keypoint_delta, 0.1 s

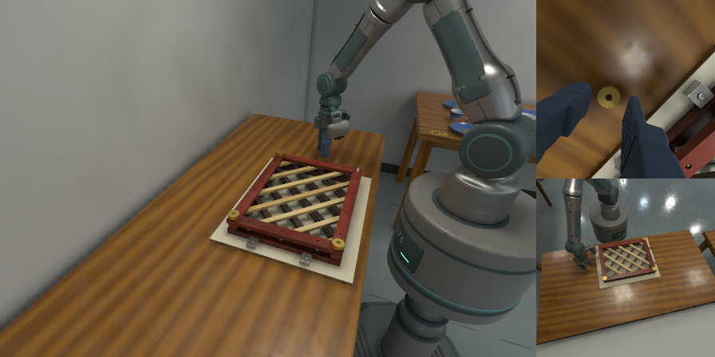R 216 527 958, 1 100 -9, 4 -9 -99, 38. Base. Camera 576, 1 56 83, 100 -2 0

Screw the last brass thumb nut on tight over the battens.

R499507501500499499500500499 B500500500
